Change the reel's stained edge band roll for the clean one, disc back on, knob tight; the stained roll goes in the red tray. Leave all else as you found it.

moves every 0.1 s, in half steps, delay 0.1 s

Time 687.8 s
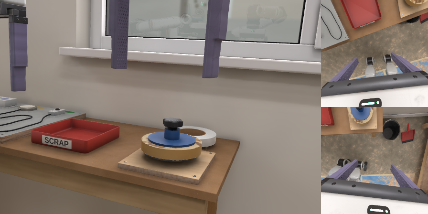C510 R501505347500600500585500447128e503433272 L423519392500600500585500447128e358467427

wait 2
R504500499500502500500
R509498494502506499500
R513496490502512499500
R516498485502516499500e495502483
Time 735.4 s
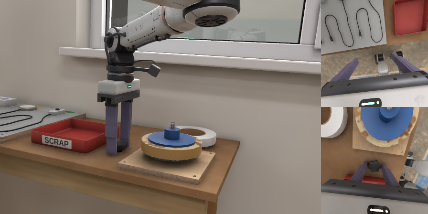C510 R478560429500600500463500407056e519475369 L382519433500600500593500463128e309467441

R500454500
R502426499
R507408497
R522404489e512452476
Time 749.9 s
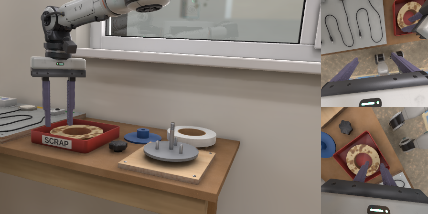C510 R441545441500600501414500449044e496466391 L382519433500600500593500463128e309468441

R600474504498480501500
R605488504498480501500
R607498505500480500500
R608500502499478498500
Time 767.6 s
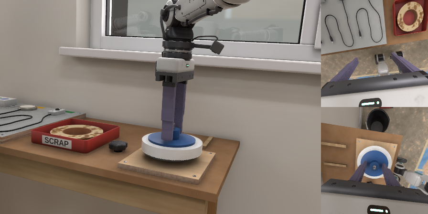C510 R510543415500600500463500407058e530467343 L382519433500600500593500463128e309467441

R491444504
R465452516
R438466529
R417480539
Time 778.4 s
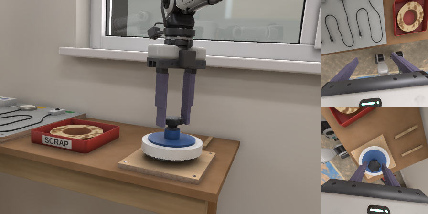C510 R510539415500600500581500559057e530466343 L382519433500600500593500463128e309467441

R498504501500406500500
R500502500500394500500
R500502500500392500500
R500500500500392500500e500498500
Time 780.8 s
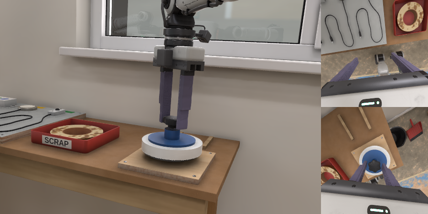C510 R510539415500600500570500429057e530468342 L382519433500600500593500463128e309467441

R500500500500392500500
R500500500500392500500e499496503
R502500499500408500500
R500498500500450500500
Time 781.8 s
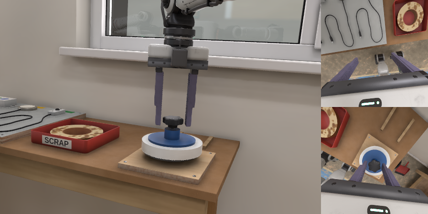C510 R510539415500600500600500505057e530468342 L382519433500600500593500463128e309467441

hold
R500500500500500500460
R500500500500504500500
R500500500500538500500
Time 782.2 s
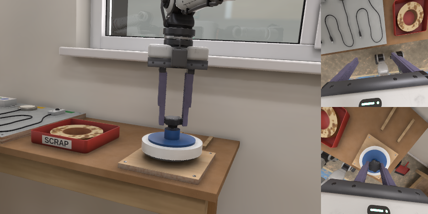C510 R510539415500600500600500505041e530468342 L382519433500600500593500463128e309467441

R500500500500580500500
R500500500500602500500
R500500500500606500500
R500500500500608500500e499494503
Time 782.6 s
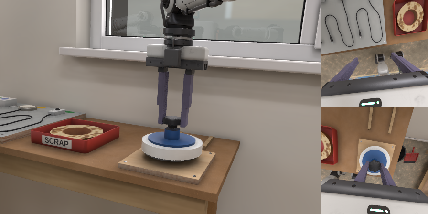C510 R510539415500600500579500439041e530468342 L382519433500600500593500463128e309467441

R500500500500608500500
R500500500500608500500
R500500500500608500500
R500500500500608500500
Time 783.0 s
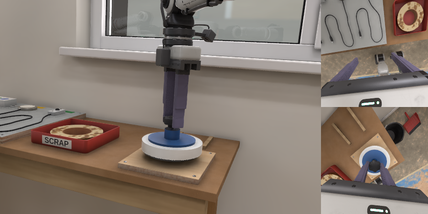C510 R510539415500600500519500402041e530468342 L382519433500600500593500463128e309467441

R500500500500608500500e500496500
R500500500500608500500
R500500500500608500500
R500500500500608500500
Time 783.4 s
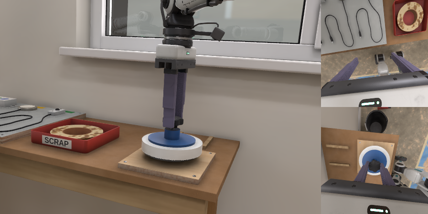C510 R510539415500600500441500419041e530468343 L382519433500600500593500463128e309467441

R500500500500608500500e500494496
R500500500500608500500
R500500500500608500500
R500500500500608500500
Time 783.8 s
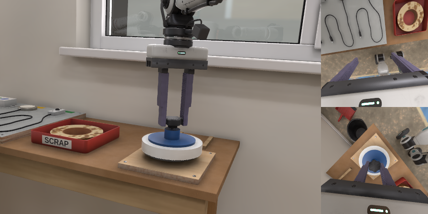C510 R510539415500600500401500488041e530467343 L382519433500600500593500463128e309467441

R500500500500608500500
R500500500500608500500e500496500
R500500500500608500500
R500500500500608500500
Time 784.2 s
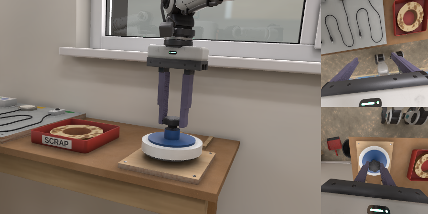C510 R510539415500600500431500572041e530467343 L382519433500600500593500463128e309467441

R500500500500608500500
R500500500500608500500e500496496
R500500500500608500500
R500500500500608500500
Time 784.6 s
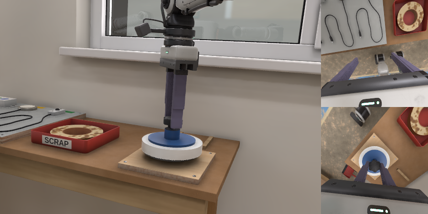C510 R510539415500600500496500600041e530467343 L382519433500600500593500463128e309468441

R500500500500608500500
R500500500500608500500
R500500500500606500500e500496500
R500500500500572500500
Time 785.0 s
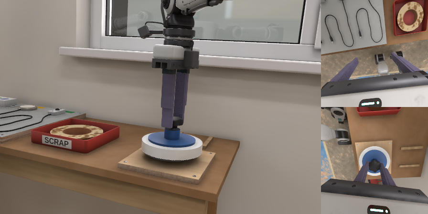C510 R510539415500600500570500571041e530467343 L382519433500600500593500463128e309467441

R500500500500528500500
hold
hold
R500500500500500500516
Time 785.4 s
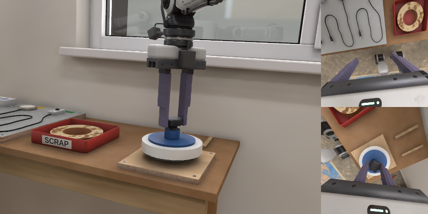C510 R510539415500600500584500554041e530467342 L382519433500600500593500463128e309467441

hold
hold
hold
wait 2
R500500500500482500500
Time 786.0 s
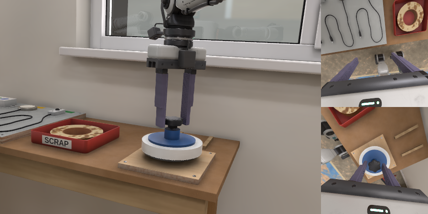C510 R510539415500600500584500554057e530467343 L382519433500600500593500463128e309467441

R500500500500440500500
R500500500500406500500
R500502500500396500500e499496503
R500502500500394500500
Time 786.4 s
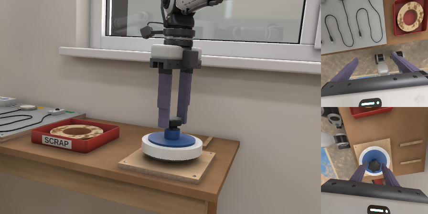C510 R510539415500600500548500588057e530467343 L382519433500600500593500463128e309467441

R500498500500392500500
R500498500500392500500
R500500500502392499500
R500502500502392499500
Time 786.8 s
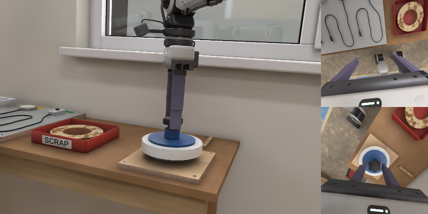C510 R510539415500600500468500595057e530468343 L382519433500600500593500463128e309467441

R500500500500392500500e500498500
R500500500500392500500
R500500500500392500500
R500500500500392500500
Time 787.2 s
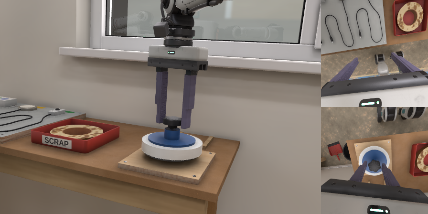C510 R510539415500600500405500531057e530468342 L382519433500600500593500463128e309467441

R500500500500392500500e499496503
R500500500500392500500
R500498500500392500500
R500500500500394500500
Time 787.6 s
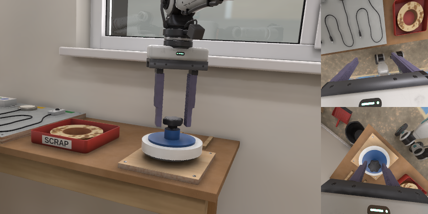C510 R510539415500600500408500461057e530468342 L382519433500600500593500463128e309467441

R500500500500394500500
R500500500500392500500e499496503
R500500500500392500500
R500500500500392500500
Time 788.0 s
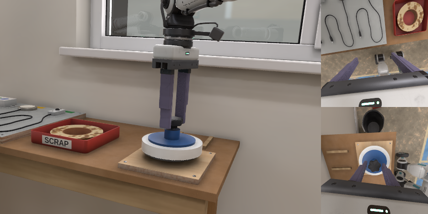C510 R510539415500600500476500403057e530468342 L382519433500600500593500463128e309467441

R499500498500392500500
R500500500500392500500
R500500500500392500500e499494503
R500500500500392500500
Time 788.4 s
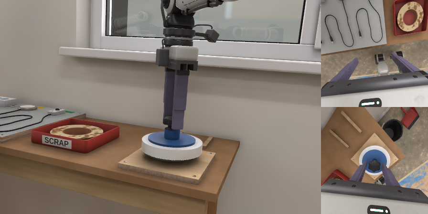C510 R510539415500600500555500416057e530468342 L382519433500600500593500463128e309467441

R500500500500392500500
R500502500499392498500
R501500502499392498500
R500500500500410500500
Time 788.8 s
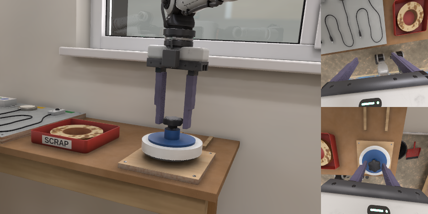C510 R510539415500600500596500473057e530468343 L382519433500600500593500463128e309467441

R500500500500452500500
R500500500500486500500
hold
hold
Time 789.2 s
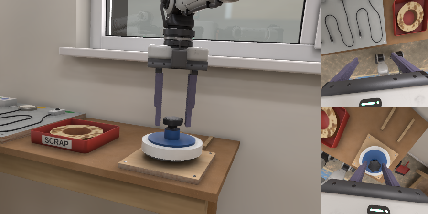C510 R510539415500600500600500505057e530469343 L382519433500600500593500463128e309467441

R500500500500502500460
R500500500500500500460
R500500500500500500460
hold
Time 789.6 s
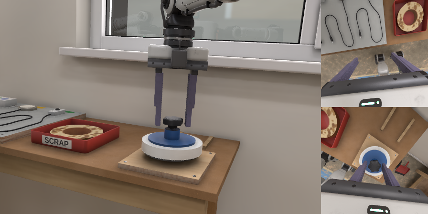C510 R510539415500600500600500505041e530469343 L382519433500600500593500463128e309467441

R499500498500500500490
R499500498500500500490
R499500498500518500490
R499500498500560500500e499494503
R499500498500592500500
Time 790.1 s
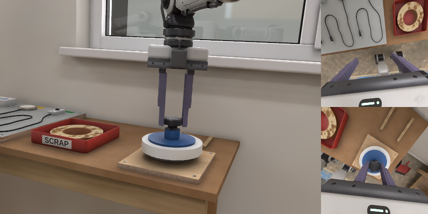C510 R510539415500600500600500493041e530468343 L382519433500600500593500463128e309467441

R499500498500606500500
R499500498500608500500
R499500498500608500500
R499500498500608500500e499494503
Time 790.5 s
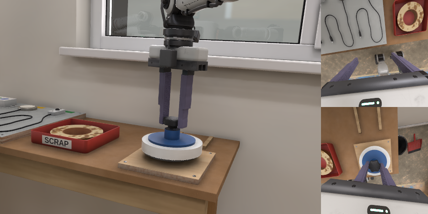C510 R510539415500600500565500424041e530469342 L382519433500600500593500463128e309467441

R499500498500608500500
R500500500500608500500
R500500500500608500500
R500500500500608500500
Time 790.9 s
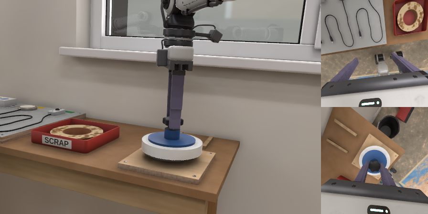C510 R510539415500600500478500402041e530468342 L382519433500600500593500463128e309467441

R500500500500608500500e499494503
R500500500500608500500
R500500500500608500500
R500500500500608500500
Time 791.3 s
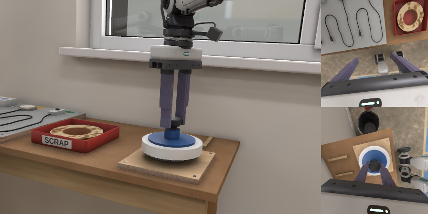C510 R510539415500600500419500441041e530468343 L382519433500600500593500463128e309467441

R500500500500608500500
R500500500500596500500
R500500500500568500500e500496500
R500500500500546500500
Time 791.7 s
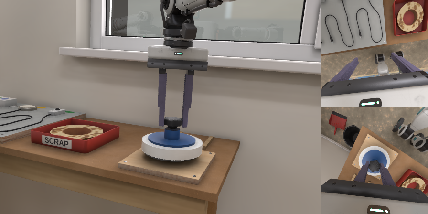C510 R510539415500600500401500511041e530468343 L382519433500600500593500463128e309467441

R500500500500538500500
R500500500500536500500
R500500500500534500500
R500500500500546500500
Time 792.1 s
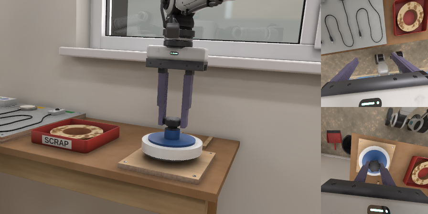C510 R510539415500600500408500540041e530468343 L382519433500600500593500463128e309467441

R500500500500574500500
R500500500500598500500e499494503
R500500500500606500500
R500500500500608500500
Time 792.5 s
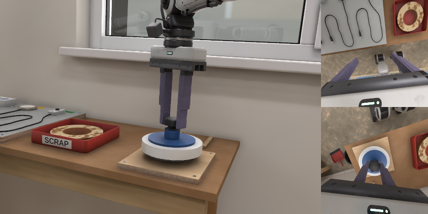C510 R510539415500600500456500590041e530467343 L382519433500600500593500463128e309467441

R500500500500608500500
R500500500500608500500
R500500500500608500500e500494496
R500500500500608500500
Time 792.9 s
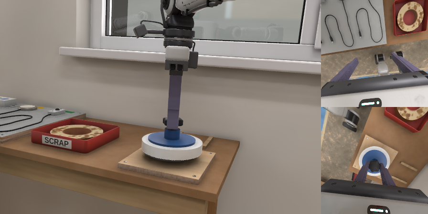C510 R510539415500600500526500597041e530467343 L382519433500600500593500463128e309467441

R500500500500608500500
R500500500500590500500
R500500500500548500500
R500500500500514500500
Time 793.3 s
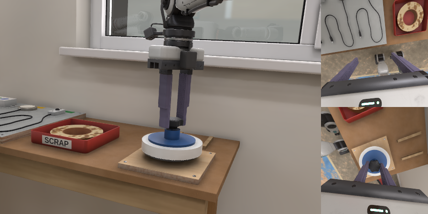C510 R510539415500600500583500555041e530467343 L382519433500600500593500463128e309467441

hold
hold
R500500500500500500516
hold
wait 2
